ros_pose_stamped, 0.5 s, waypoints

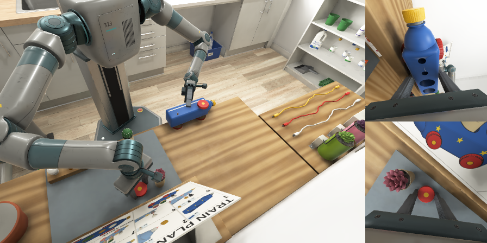R 607 -395 803, 0 1 -100, 11 -99 -1, 55. L 519 30 828, 53 -85 0, 1 0 100, 69. Base. Camera 844 -518 1506, -34 54 -77, 79 60 7
right_pose: {position: {x: 0.6071, y: -0.3952, z: 0.8031}, orientation: {x: -0.998, y: -0.056, z: 0.002, w: 0.003}}
right_gripper: {position: 0.0549}
left_pose: {position: {x: 0.5190, y: 0.0295, z: 0.8279}, orientation: {x: 0.680, y: 0.198, z: 0.192, w: 0.679}}
left_gripper: {position: 0.0695}
base: {forward: 0.0000, left: 0.0000, turn_left: 0.000}

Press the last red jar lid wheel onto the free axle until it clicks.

right_pose: {position: {x: 0.6051, y: -0.3881, z: 0.9049}, orientation: {x: -0.987, y: -0.163, z: 0.001, w: 0.003}}
right_gripper: {position: 0.0447}
left_pose: {position: {x: 0.5187, y: 0.0296, z: 0.8282}, orientation: {x: 0.680, y: 0.198, z: 0.192, w: 0.679}}
left_gripper: {position: 0.0596}
